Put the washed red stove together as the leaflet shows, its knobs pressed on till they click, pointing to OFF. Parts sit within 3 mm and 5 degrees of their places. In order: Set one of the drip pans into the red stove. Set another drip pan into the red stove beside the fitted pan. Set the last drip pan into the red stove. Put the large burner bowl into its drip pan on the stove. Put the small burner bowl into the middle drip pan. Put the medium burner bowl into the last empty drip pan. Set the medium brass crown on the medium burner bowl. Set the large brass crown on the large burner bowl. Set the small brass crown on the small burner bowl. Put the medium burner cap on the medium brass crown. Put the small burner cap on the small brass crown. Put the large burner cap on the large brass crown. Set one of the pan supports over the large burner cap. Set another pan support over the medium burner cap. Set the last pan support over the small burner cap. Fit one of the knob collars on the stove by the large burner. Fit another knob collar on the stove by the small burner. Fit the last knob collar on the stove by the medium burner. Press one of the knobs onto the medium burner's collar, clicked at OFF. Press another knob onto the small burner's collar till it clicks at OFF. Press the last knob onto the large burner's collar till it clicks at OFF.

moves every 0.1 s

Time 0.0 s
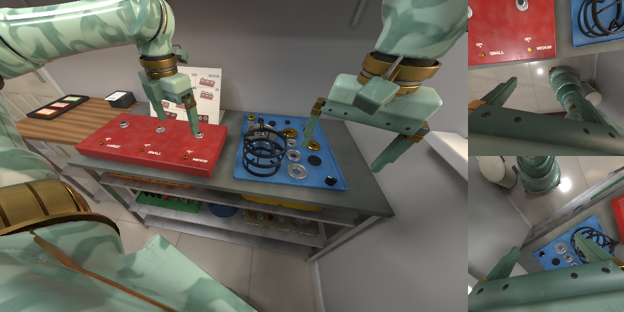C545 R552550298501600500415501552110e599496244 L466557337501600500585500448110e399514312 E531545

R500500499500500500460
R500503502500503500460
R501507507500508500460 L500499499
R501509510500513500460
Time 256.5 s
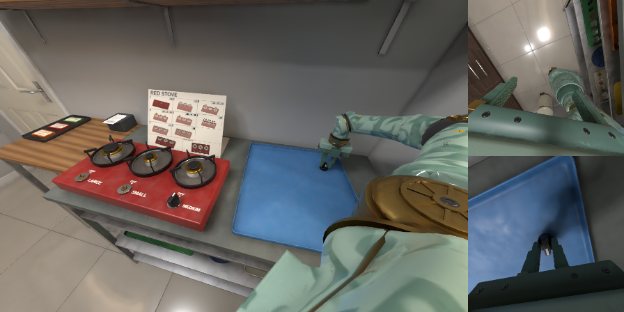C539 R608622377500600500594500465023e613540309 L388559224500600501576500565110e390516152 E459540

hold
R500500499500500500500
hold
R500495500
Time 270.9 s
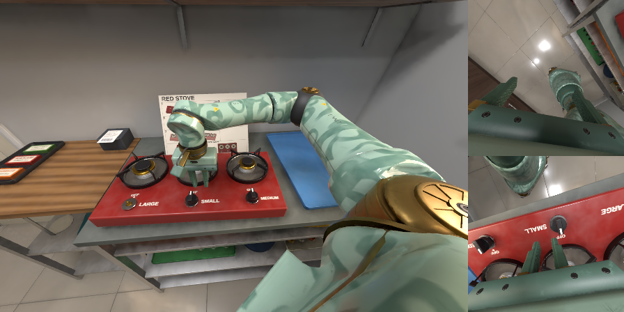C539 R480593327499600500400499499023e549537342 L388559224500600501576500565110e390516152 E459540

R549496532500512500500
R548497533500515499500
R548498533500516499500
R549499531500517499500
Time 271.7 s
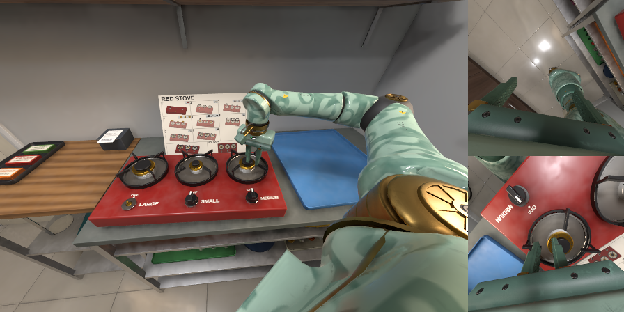C539 R523592351499600500410499544023e591537330 L388559224500600501576500565110e390516152 E459540

R556499514500517499500
R557500511500517499500
R558502507500518499500
R558504504500518499500
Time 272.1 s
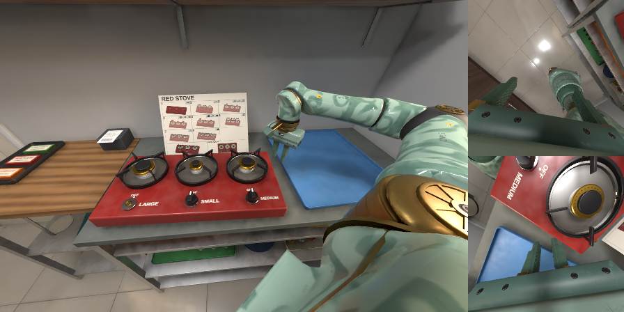C539 R547592355499600500425500566023e607538317 L388559224500600501576500565110e390516152 E459540

R557507500500517500500
R557509498500517500500
R558509498500517499500e524506463
R557509499500517499500
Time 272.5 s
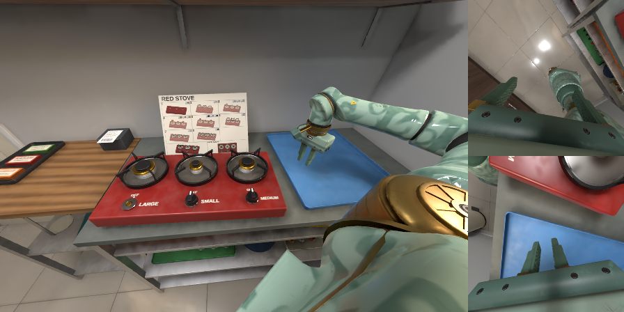C539 R572596355499600500444500583023e618540301 L388559224500600501576500565110e390516152 E459540

R556510501500517499500
R557510502500517499500
R557509503500517500500
R557509504500517500500e506504483
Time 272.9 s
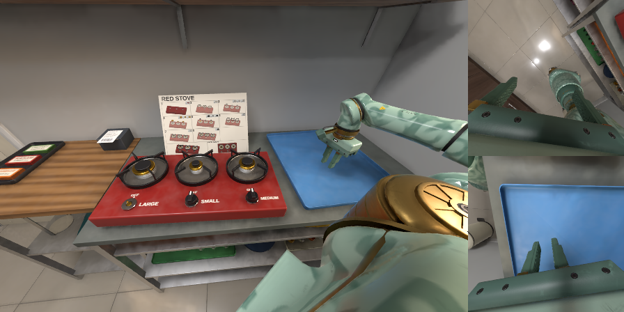C539 R596600356499600500466500594023e623540290 L388559224500600501576500565110e390516152 E459540

R557510503500517499500e505507484
R556510501500517499500
R557509499501518499500
R557509497501518499500
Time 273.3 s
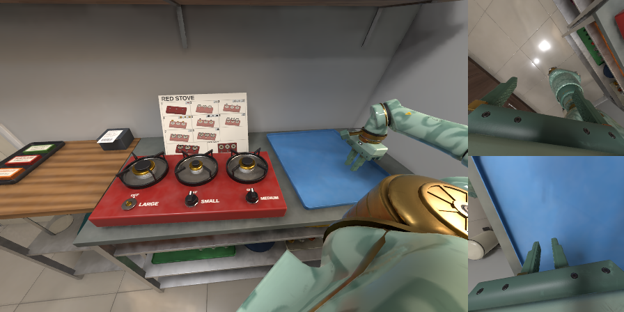C539 R617604356499600500488500599023e625542284 L388559224500600501576500565110e390516152 E459540

R556510494500517499500e501505494
R556510492500516499500e501505497
R555510489500516500500e500505496
R554509485500514500500e500504499
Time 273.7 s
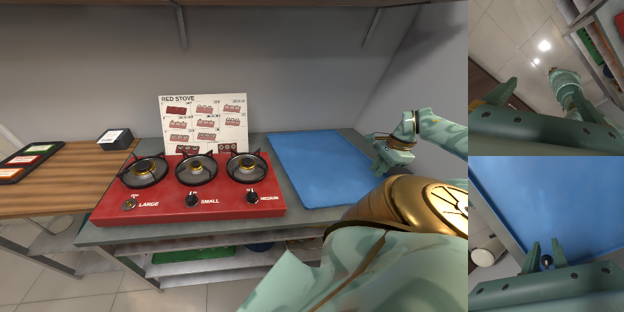C539 R644609352499600500516500599023e625543282 L388559224500600501576500565110e390516152 E459540

R552509483500511499500e499506499
R545507484500507499500
R535507486
R523504491501501499500
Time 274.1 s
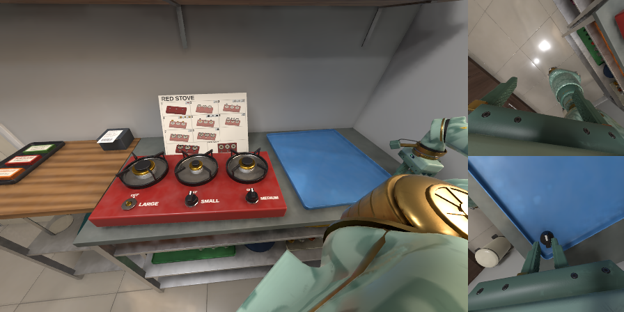C539 R661612345499600500524500597023e625545283 L388559224500600501576500565110e390516152 E459540

R511502496
R503500499
hold
hold
R499506501499501500500
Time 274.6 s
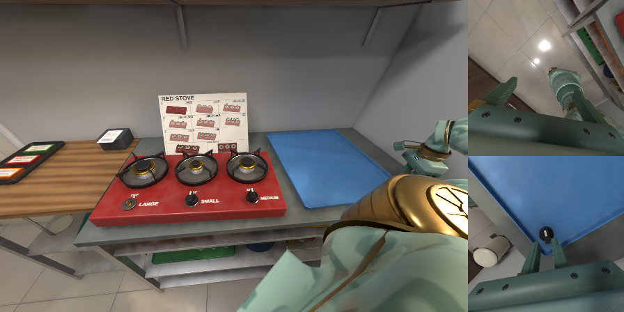C539 R663612345500600500525500597023e625546283 L388559224500600501576500565110e390516152 E459540

R498513502499502500500
R498518502
R499518501
R500515500
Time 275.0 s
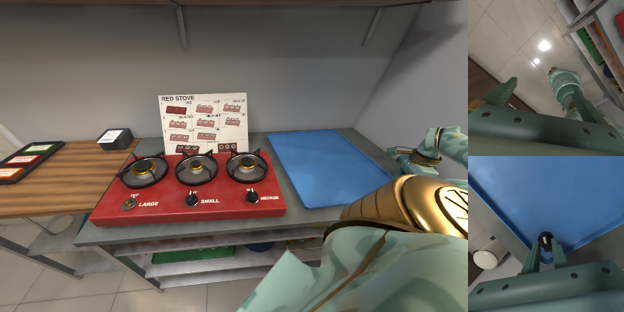C539 R662619345500600500526500596023e624549286 L388559224500600501576500565110e390516152 E459540

R500510499
R500505500
hold
hold
hold
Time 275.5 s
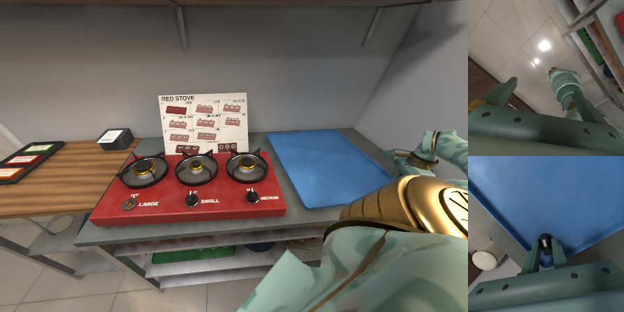C539 R662622345500600500526500596023e624550286 L388559224500600501576500565110e390516152 E459540

R500500499500500500477
hold
hold
hold
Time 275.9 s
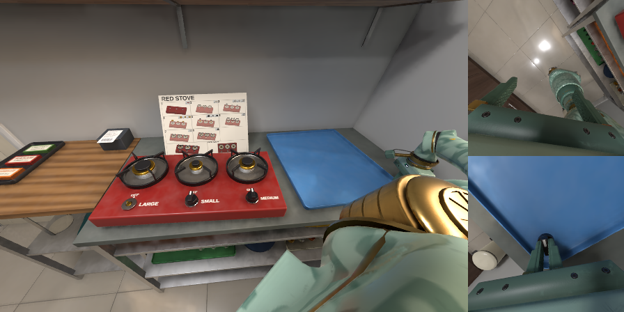C539 R662622345500600500526500596011e624550286 L388559224500600501576500565110e390516152 E459540

R500494500
R500486500
R496477501e503491493
R487469504e504488491
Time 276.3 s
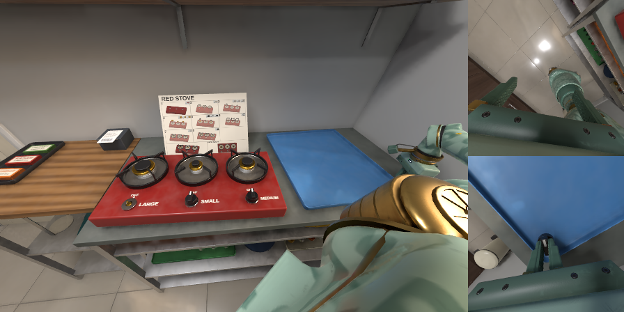C539 R661615346500600500526500596011e624548285 L388559224500600501576500565110e390516152 E459540

R473470508500501500500
R458479512500502500500
R448486514500504501500
R445489513500506501500e501499498
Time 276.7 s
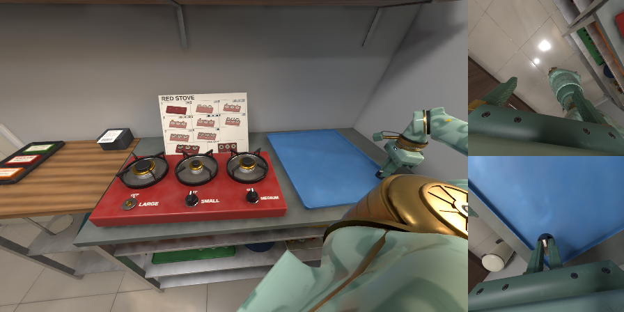C539 R643606350501600500531500595011e626543281 L388559224500600501576500565110e390516152 E459540

R443489511500508501500e500503500
R442489509500509501500e499504504
R442489507500509501500
R442488505500509501500
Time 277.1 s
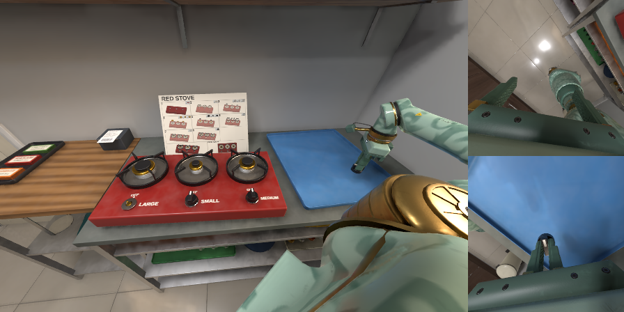C540 R619601354501600500542499591011e626544281 L388559224500600501576500565110e390516152 E459540

R442489502500509501500
R442489501500509501500e496503514
R442489500499510501500e494505519
R442489499499510501500
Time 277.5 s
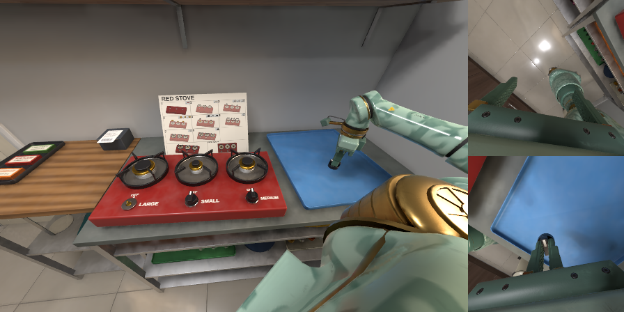C539 R595597354500600500555500584011e624544287 L388559224500600501576500565110e390516152 E459540

R442489499500509501500
R442489500500509501500
R443489501500509501500
R442489502500509500500
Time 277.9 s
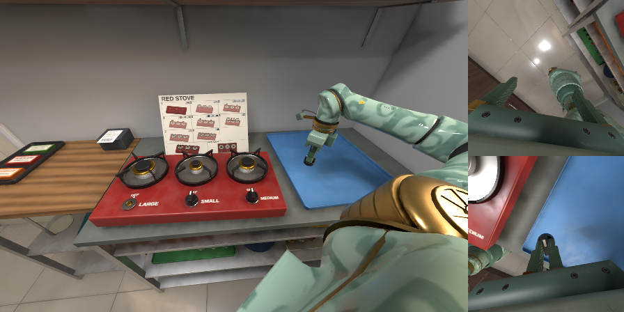C539 R571592355500600500565500576011e620543298 L388559224500600501576500565110e390516152 E459540

R443489502500509500500
R442489502500509501500
R443491501500509501500
R443494498500510501500
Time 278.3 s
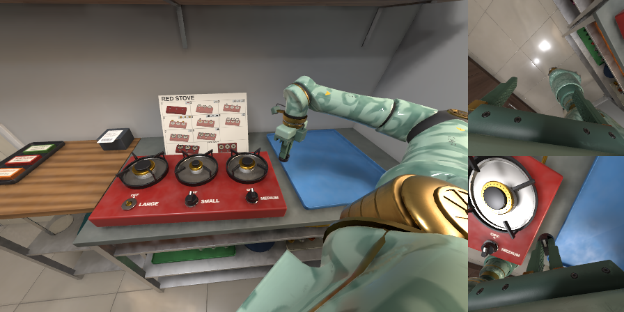C539 R549588355500600500574499567011e609539315 L388559224500600501576500565110e390516152 E459540

R443496494500510501500
R443498491500509501500e464488532
R443499487500509501500e461487529
R444499484500509501500e460487526
